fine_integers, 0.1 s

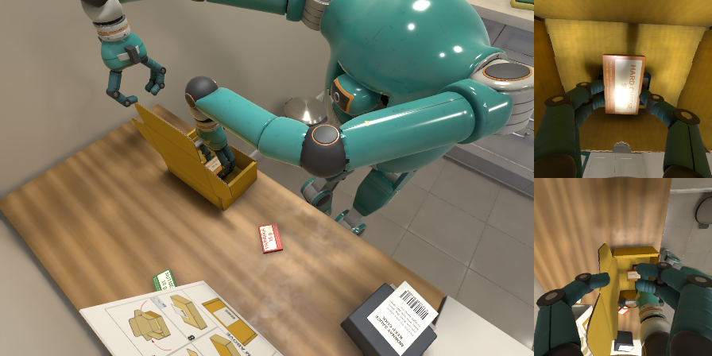R 567 -274 225, -3 6 -100, -96 -29 1, 32, tips 0 -25 129, 12 24 131, -12 24 131. L 467 -155 35, 0 0 -100, 29 -96 0, 45, tips 0 31 145, 12 -32 147, -12 -31 147. Base. Camera 645 347 655, -34 -49 -80, -83 56 1
56732,-27392,22473,-24964,18504,881,3192,0,-2513,12933,1152,2420,13084,-1152,2358,13082,46657,-15536,3508,31053,4533,-6,4498,0,3061,14503,1151,-3160,14652,-1152,-3135,14662,0,0,0

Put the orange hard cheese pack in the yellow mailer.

56714,-27404,22475,-24968,18507,884,3177,0,-2517,12936,1152,2421,13093,-1151,2303,12999,46654,-15523,3527,31045,4547,-8,3030,0,2461,14403,1152,-2610,14552,-1151,-2635,14562,12,-11,0
